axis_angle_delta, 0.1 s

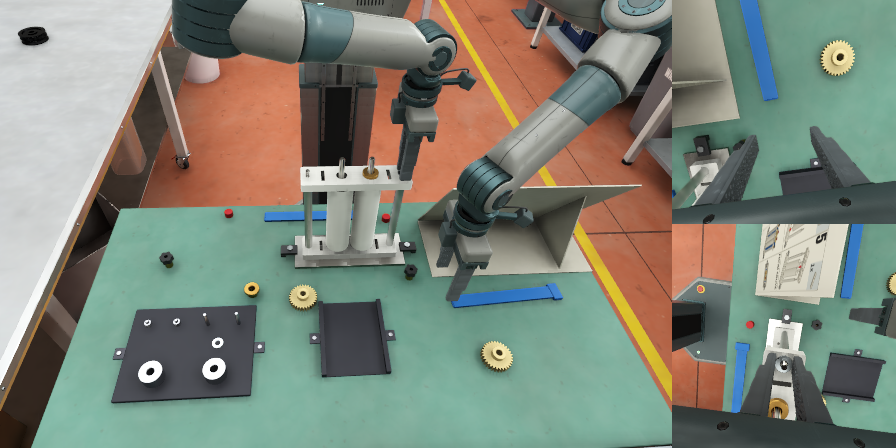R 445 98 1027, 0 1 -100, 100 0 0, 23. L 625 178 888, 0 0 -100, 100 0 0, 72. Base. Camera 1111 -111 1602, -67 7 -74, 7 100 4

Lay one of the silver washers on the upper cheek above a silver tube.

right position: 0.0 0.0 -0.2; rotation: -0.53 0.80 0.28 0.1; gripper: 0.1
left position: 0.0 0.0 0.0; rotation: 0.98 0.18 0.07 0.1
base: 0.0 0.0 0.0
